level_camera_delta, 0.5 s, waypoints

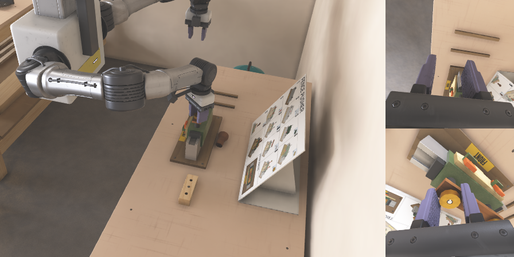R 69 835 1098, 0 100 -1, -57 1 82, 35. L 62 741 1512, 0 100 0, 97 0 -25, 42. Base. Camera 989, 4 63 77, 100 -6 0

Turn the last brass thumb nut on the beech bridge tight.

R500500500501377501500 L500500500500500500500 B500500500
